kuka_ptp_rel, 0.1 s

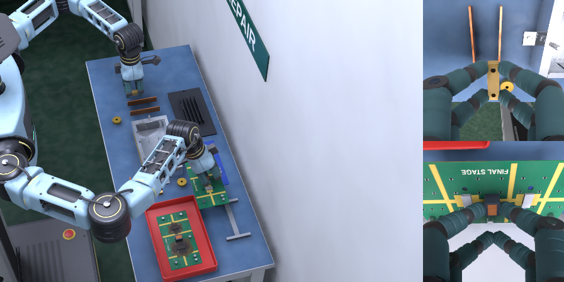R joints 94 47 -94 96 76 -74 -39, 586 -207 902, 38 1 -92, -1 100 0, 10, tips 19 -14 130, 19 12 131, -19 6 128, -19 -6 128. L joints 93 50 -89 113 -87 92 -27, 433 170 900, 0 0 -100, 1 -100 0, 7, tips 19 11 131, 19 -12 131, -19 -11 131, -19 12 130. Torso joints 608. Base. Camera 253 -1244 2349, 19 61 -77, 96 -26 3

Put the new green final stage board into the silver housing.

R: PTP_REL {A1 0.47, A2 -2.16, A3 0.56, A4 1.57, A5 -0.07, A6 -1.63, A7 3.50}
R: GRIP(0.0)
L: PTP_REL {A1 0.17, A2 0.02, A3 -0.39, A4 0.01, A5 0.00, A6 -0.28, A7 -0.02}
L: GRIP(0.0)
SET_torso({t1 1.1})
